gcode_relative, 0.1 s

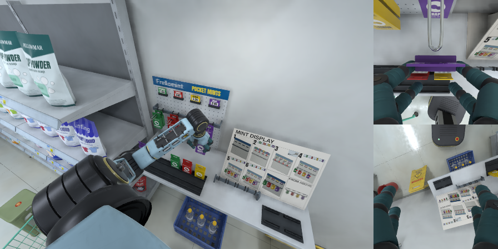R 375 -170 592, 0 0 -100, 0 100 0, 112, tips 19 -66 131, 19 66 131, -19 66 131, -19 -66 131. L 489 342 234, 29 11 -95, 34 -94 0, 52, tips 19 34 131, 19 -35 131, -19 -29 131, -19 29 131. Base. Head 45 40. Camera 113 61 762, 54 54 -64, 71 -71 0

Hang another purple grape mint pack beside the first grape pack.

T2 G91 G1 X5.5 Y2.1 Z-0.1 A0.0 B0.0 C0.0 S36.9
T2 M100 (index) 0.0 1.8 0.7
T2 M100 (middle) 0.0 1.3 0.0
T2 M100 (ring) 0.0 -1.4 0.0
